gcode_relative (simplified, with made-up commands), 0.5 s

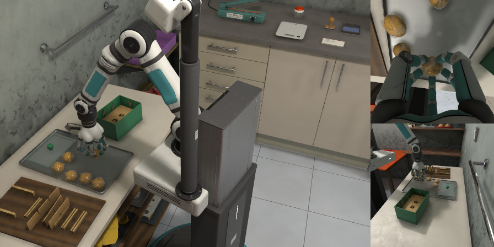R 482 113 91, 0 0 -100, -49 -87 0, 41, tips 0 -29 146, 27 -9 147, 17 23 147, -17 23 146, -29 -9 146. Base. Camera -548 920 1223, 45 -65 -62, -82 -57 0

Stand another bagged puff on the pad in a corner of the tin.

G91 G1 X33.1 Y-81.3 Z56.3 A-0.5 B-0.5 C-3.6 S26.1
M100 (thumb) 0.0 -0.8 1.0
M100 (index) 1.0 0.9 0.4
M100 (little) 1.4 0.2 -0.3
